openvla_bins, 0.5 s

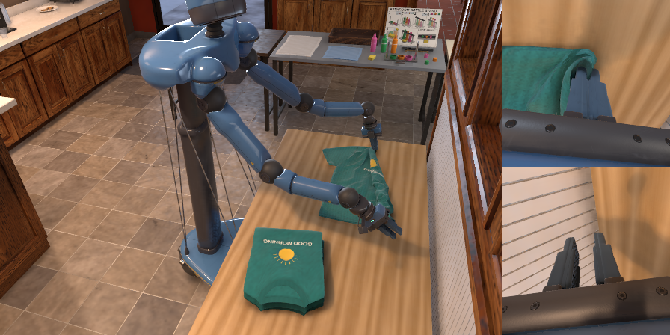R 532 240 1524, 80 58 11, -51 58 63, 22. L 649 -107 2169, 32 82 47, 90 -10 -43, 3. Base. Camera 2034, -4 -81 -58

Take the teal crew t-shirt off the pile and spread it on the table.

128 128 128 128 128 128 59 128 128 128 128 128 128 49 128 128 128
